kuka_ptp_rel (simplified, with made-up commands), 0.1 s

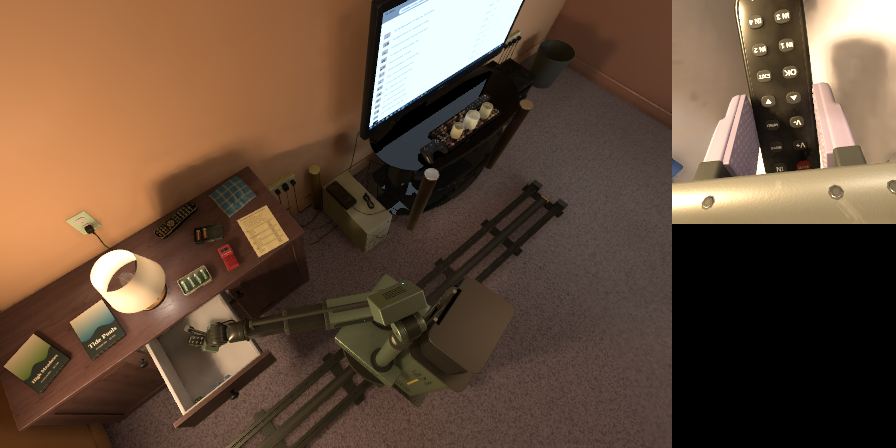R joints -50 127 121 -8 -62 -163, 540 546 590, 40 27 -87, 57 -82 0, 42. Torso joints 280. Base. Camera -23 435 2093, 30 -37 -88, -77 -63 1

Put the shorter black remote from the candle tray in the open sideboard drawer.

PTP_REL {A1 0.01, A2 0.1, A3 0.1, A4 0.03, A5 -0.06, A6 -0.02}
GRIP(31.7)
SET_torso({t1 -10.0})
